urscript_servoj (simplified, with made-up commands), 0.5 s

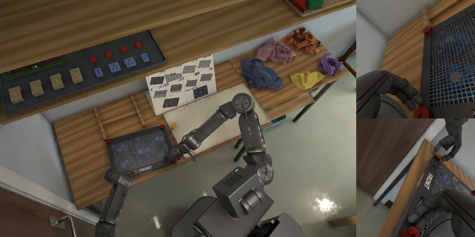R joints 114 37 -132 125 63 -25 43, 423 -52 52, -1 -1 -100, 50 87 -2, 35, tips 13 16 104, 20 63 106, 5 63 105, -8 33 55, -18 33 50. L joints 100 52 -116 108 52 -57 77, 562 226 54, -1 0 -100, -100 -9 1, 35, tips 13 -16 104, 20 -63 105, 6 -63 105, -8 -33 55, -18 -33 50. Torso joints 603. Base. Camera 126 281 1362, 31 -35 -88, -70 -71 4
right: servoj([1.9848, 0.6385, -2.3097, 2.1732, 1.0938, -0.4435, 0.7488])
right: rq_move(145)
right: set_thumb([0.013, 0.016, 0.104])
right: set_index([0.020, 0.063, 0.106])
right: set_middle([0.005, 0.063, 0.105])
right: set_ring([-0.008, 0.033, 0.055])
right: set_little([-0.018, 0.033, 0.050])
left: servoj([1.7474, 0.9120, -2.0276, 1.8843, 0.9117, -0.9864, 1.3447])
left: rq_move(145)
left: set_thumb([0.013, -0.016, 0.104])
left: set_index([0.020, -0.063, 0.105])
left: set_middle([0.006, -0.063, 0.105])
left: set_ring([-0.008, -0.033, 0.055])
left: set_little([-0.018, -0.033, 0.050])
set_torso([0.603])
set_base([0.000, 0.000, 0.0000])

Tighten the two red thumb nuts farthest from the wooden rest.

right: servoj([2.0167, 0.6242, -2.3517, 2.1451, 1.2134, -0.3547, 0.5787])
right: rq_move(150)
right: set_thumb([0.013, 0.017, 0.104])
right: set_index([0.020, 0.061, 0.106])
right: set_middle([0.005, 0.061, 0.105])
left: servoj([1.7360, 0.8842, -2.0128, 1.8861, 0.8848, -1.0751, 1.4660])
left: rq_move(149)
left: set_index([0.020, -0.062, 0.105])
left: set_middle([0.006, -0.061, 0.105])
left: set_ring([-0.008, -0.034, 0.056])
set_base([0.000, 0.000, -0.0001])
